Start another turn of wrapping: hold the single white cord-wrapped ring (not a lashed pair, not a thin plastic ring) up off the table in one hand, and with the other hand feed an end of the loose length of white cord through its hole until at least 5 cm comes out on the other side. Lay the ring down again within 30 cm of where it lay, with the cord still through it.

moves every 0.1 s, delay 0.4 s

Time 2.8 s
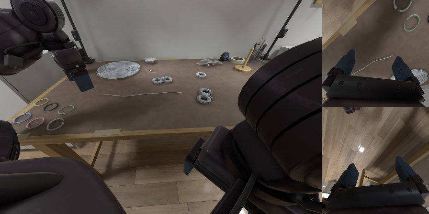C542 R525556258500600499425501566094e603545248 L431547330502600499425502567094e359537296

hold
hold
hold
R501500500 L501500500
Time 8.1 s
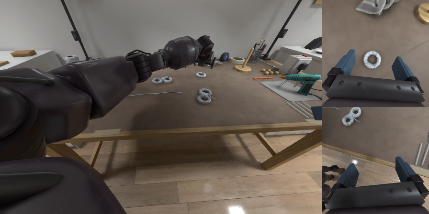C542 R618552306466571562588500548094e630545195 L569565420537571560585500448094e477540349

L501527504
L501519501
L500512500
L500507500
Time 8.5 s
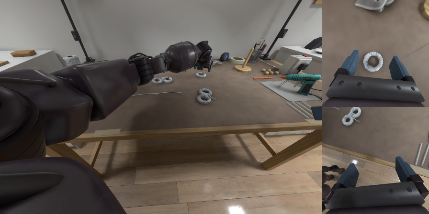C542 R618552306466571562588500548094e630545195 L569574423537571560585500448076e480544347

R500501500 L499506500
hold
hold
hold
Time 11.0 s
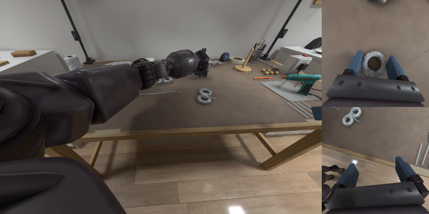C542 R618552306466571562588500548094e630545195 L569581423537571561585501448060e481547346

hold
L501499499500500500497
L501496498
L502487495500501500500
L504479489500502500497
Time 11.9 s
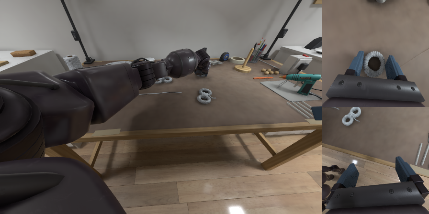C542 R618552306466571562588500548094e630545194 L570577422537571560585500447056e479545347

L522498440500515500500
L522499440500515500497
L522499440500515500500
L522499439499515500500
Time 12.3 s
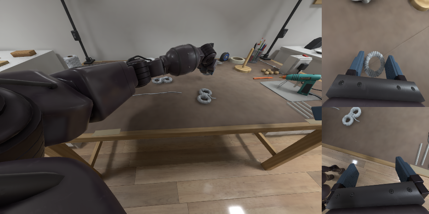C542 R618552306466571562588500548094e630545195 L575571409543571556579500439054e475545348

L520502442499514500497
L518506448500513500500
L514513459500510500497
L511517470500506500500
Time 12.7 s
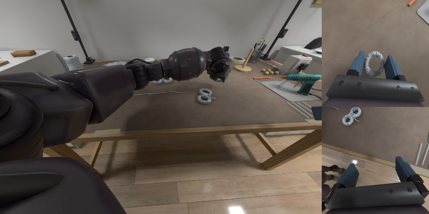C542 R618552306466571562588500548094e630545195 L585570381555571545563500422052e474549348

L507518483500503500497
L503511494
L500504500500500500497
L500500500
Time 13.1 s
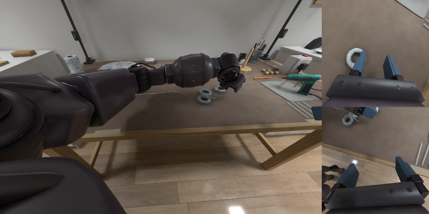C542 R618552306466571562588500548094e630545195 L591573363561571536550500414046e476552346

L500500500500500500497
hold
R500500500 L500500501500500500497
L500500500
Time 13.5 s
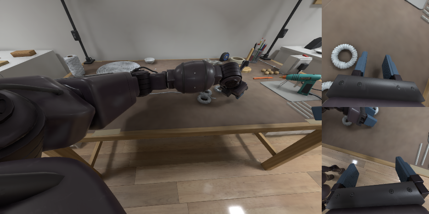C542 R618552306466571562588500548094e630545195 L593577358562571534548500412040e477554345

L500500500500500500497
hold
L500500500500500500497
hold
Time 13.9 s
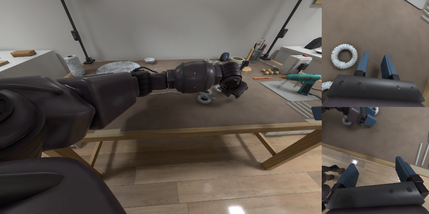C542 R618552306466571562588500548094e630545195 L593577358562571534548500412034e477554345

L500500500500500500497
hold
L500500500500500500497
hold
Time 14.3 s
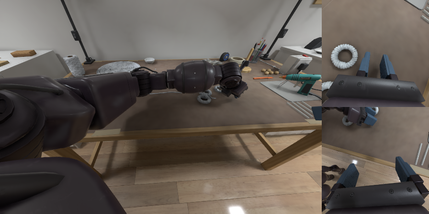C542 R618552306466571562588500548094e630545195 L593577358562571534548500412028e477554345

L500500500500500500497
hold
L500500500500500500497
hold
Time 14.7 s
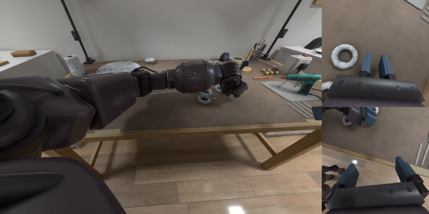C542 R618552306466571562588500548094e630545195 L593577358562571534548500412022e477554345

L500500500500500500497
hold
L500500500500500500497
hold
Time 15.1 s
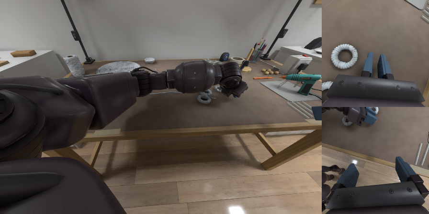C542 R618552306466571562588500548094e630545195 L593577358562571534548500412016e477554345

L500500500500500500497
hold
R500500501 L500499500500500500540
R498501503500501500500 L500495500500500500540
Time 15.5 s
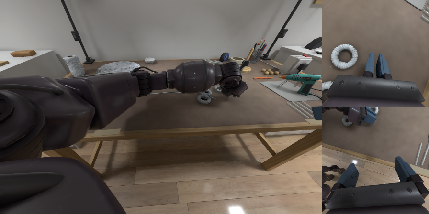C542 R618552306466571562588500548094e630545195 L593577358562570534548500412010e477554345

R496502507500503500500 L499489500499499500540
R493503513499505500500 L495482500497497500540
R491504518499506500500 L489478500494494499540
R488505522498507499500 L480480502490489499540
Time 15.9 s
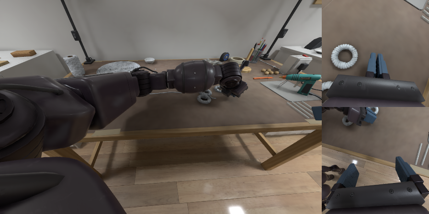C542 R618552306466571562588500548094e630545195 L593577358562571534548500412004e477554345

R487506525498509499500 L471486503485484499540
R487506526499510499500 L464492503481480498535
R487506526499510500500 L459496503479477498500
R487506526499509500500 L458498503478475498500
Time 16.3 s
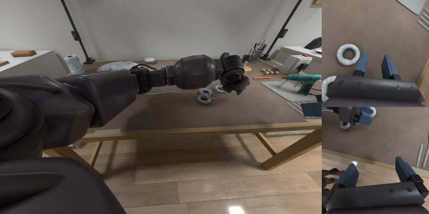C542 R615554312471572563591501541094e629546201 L589570358561572534553495416051e475551347

R487506526499509500500 L458499503479474499500
R487506525499509499500 L458499503480474499500
R487506525499510499500 L458498503480473500500
R486506526500509500500 L457498504481472500500
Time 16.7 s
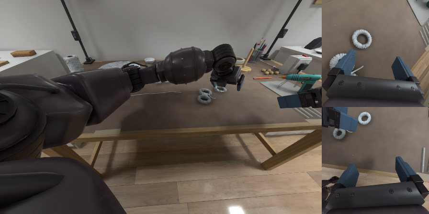C542 R610556321479573565595501530094e627546208 L576566359554578531572476435094e467552349

R486507525500509500500 L457498503482472501500
R487506525500509500500 L457499503483472501500
R487505525500510499500 L458498503484471501500
R487506525500510499500 L458498503484470502500
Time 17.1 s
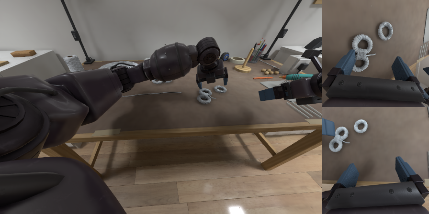C542 R605558332488574566598500517094e623547219 L559566360545586525589461476094e456553350

R487506526500509500500 L458498503485470503500
R487506526501509500500 L457498504486470503500
R487506525501509500500 L457498503487470503500
R486506525501509499500 L458497503488469504500e469487497
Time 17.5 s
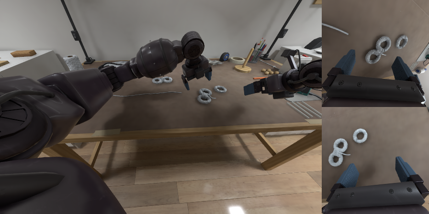C542 R599561342497574567600500504094e617548229 L541565362535592520589461523094e444552350

R486506525501510499500 L458497503489469505500e466475498
R486505525501510500500 L458497503490469505500e466473497
R487507524501509500500 L457498503491469505500e467478494
R487507525502509500500 L458498503491469506500e466471492
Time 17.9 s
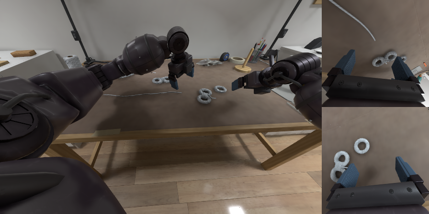C542 R594564353506574567600500491094e610548240 L524564363524596514571473565094e432551349

R487505525502509499500 L459497502492469506500e467462491
R488504522501508499500 L463496502494472506500e473464491
R491505518501507500500 L470498502495477505500
R494504513501505500500 L479499502497484504500
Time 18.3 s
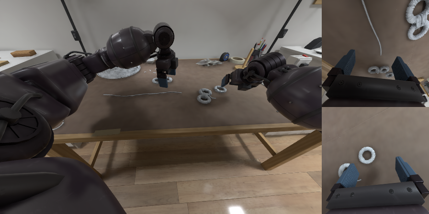C542 R588567365517573566597500476094e597547252 L504562364511599507531490595094e414538346

R496501507 L487498500499490503500
R498499503501501500500
hold
R500501500500500500500 L500501501
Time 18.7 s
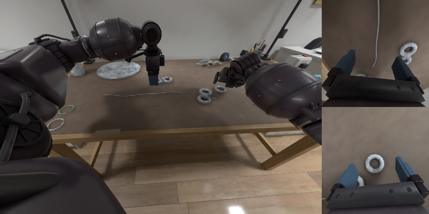C542 R584569374524572565594500465094e588546259 L489561365502600501494499600094e405526342

hold
R501501501500500500480 L498502500500500500460
R502506504 L493512500499500500460
R503512507 L488524501499500500460
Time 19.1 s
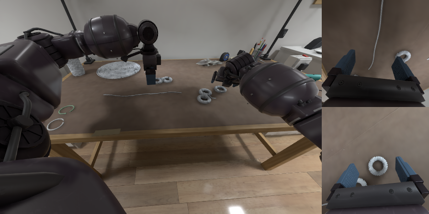C542 R583569375526571566593500464094e587546260 L487561365500600501488499599094e404524342

R503518508 L483536501
R503521506 L481542501500500500460
R501520503 L486539501501500500462
R500516501 L494531500
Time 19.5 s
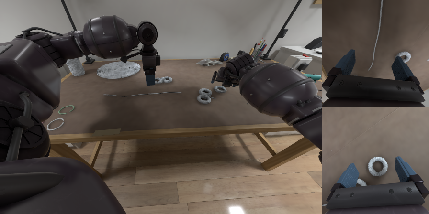C542 R583570376525571566593500464087e586546261 L485564366500600500488500599085e402523341

R500511500 L499520500
R500508500 L500511500
hold
hold
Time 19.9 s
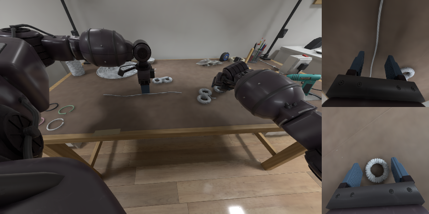C542 R584578378526571566593500464074e583549262 L479580366500600500488500599041e397523338

hold
hold
hold
hold
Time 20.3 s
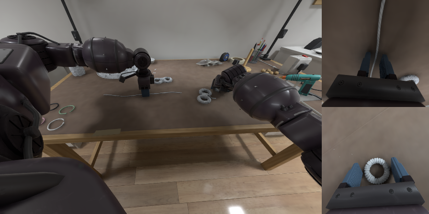C542 R584579379526570566593499464074e583549262 L479584366500600501488499599026e398525338

L501500502
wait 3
L500502501
L500504501
hold
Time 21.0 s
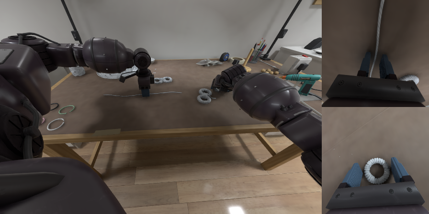C542 R584579379526570566593499464074e583549262 L479584366500600501488499599026e398526338

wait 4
R500504500 L500502500
R500501500499500501497 L500501500500500500474
L500500501
R500500500
L501500500
R500500500500500501497
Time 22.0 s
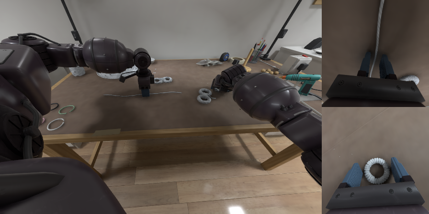C542 R584579378526571566593499464074e583549262 L479584366500600500488500599026e398525338

hold
R500501500500500500497
hold
R500502500500500500497
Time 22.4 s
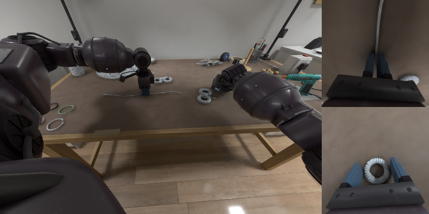C542 R584579378526571565593500464068e583548262 L479584366500600500488500599003e398525338

hold
R500501499500500500497
hold
R500501500
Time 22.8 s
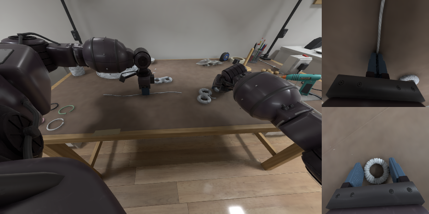C542 R584579378526571566593500464063e583548262 L479584366500600500488500599003e398525338

R500499500500500500497 L499498500
R500497500 L500493500
R501493499 L501486500
R501490498500500500497 L502479500500501499500
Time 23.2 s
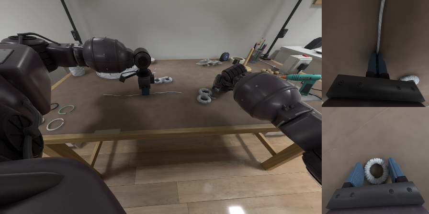C542 R584579378526571566593500464061e583549262 L479584366500600500488500599003e398526338

R501486498 L505472501500502499500
R501483498500499501500 L510466502499504499500
R502483497499496501497 L516461505499506498500e512512508
R502485495499494500500 L522460507499509497500
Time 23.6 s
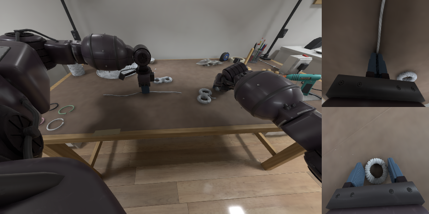C542 R585576378526571566593499464059e584548262 L479579366500600500489500599003e398522338

R502487495499492500500 L526463508499510497500
R502490494499491501497 L528466508499510497500
R503492494499489501500 L531466509499511497500
R503495493498486500500 L534464510499513496500
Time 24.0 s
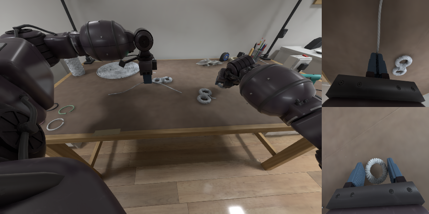C542 R585569376522572566595500468057e587545260 L486563368503600499497501600003e402524341

R503495492498484500497 L538461511499514495500
R502494491499483501500 L538461511499514495500
R502494491500483501500 L539463510499514495500e546486512
R503495491500483501500 L539467510500513495500e538474509
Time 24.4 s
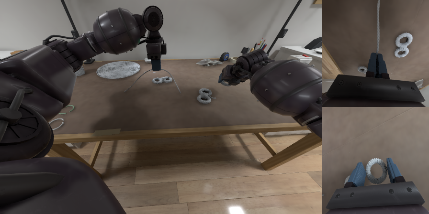C542 R586566374511573567599500484055e592544258 L498548372507600496514503599003e417531348

R503494491500483501497 L539470509500511496500e535471506
R503495490500483501500 L539477508499510496500e536475504
R503495491501484501500 L541483508499510496500e536477502
R502495491502484501500 L541488508500508496500e535479500
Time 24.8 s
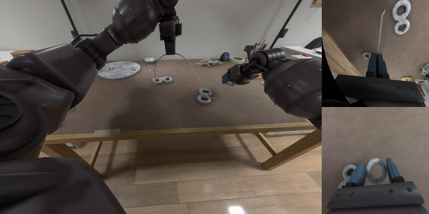C542 R587563370494574567600501508053e597544254 L515533376513599493534503594003e436527353

R503494491503483501500 L542491507500507497500e535479498
R503494490503483501497 L542494506500507497500e537481497
R502494491503484501500 L540495506499507497500e539486495
R502495491503486501500 L537495506499506498500
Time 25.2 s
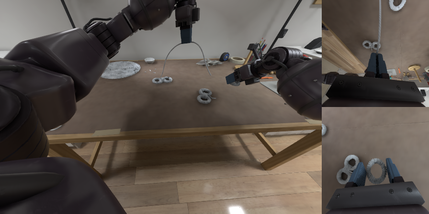C542 R588561366477573565595502531052e600545251 L532525379516598489546502589003e452517354

R502495493503488501500 L532496506500505498500
R502497493502490501500 L526497504500504498500
R501498496502492501500 L519499504
R501499497501495501497 L512499502500502499500
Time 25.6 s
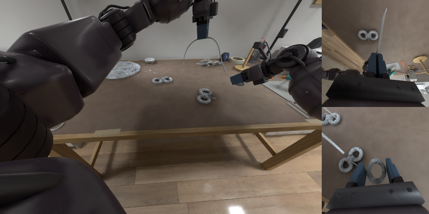C542 R589558362462569561585501552051e601545250 L548522382518597486555501583003e468511352

R501499499500497500500 L506500501
R500499500500499500500
hold
L500500500
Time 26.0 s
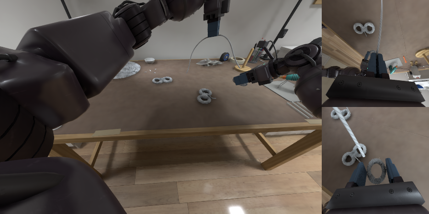C542 R590558360454567558579500561051e602545249 L556521383519597486558501581003e477509350

hold
R500500500
hold
hold
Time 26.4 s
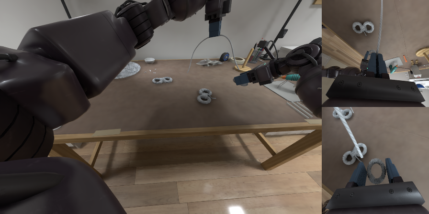C542 R590557360453567558578500563050e601545250 L557521383519597486559500580003e479509349

hold
hold
hold
hold
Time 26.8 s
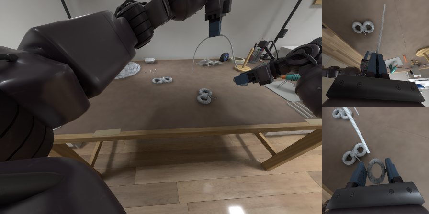C542 R590557360453567558578500562049e601545249 L557521383519597486559500580003e479509349

hold
hold
L500500499
hold
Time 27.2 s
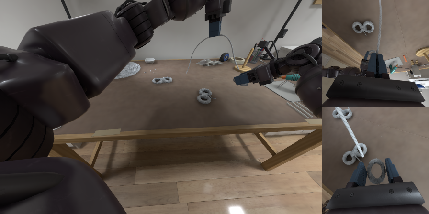C542 R590557360453567558578500562049e602545249 L557521383519597486559500580003e479509349

hold
hold
hold
hold
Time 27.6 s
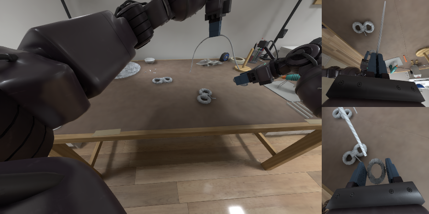C542 R590557360453567558578500562049e602545249 L557521383519597486559500580003e479509349

hold
hold
hold
hold
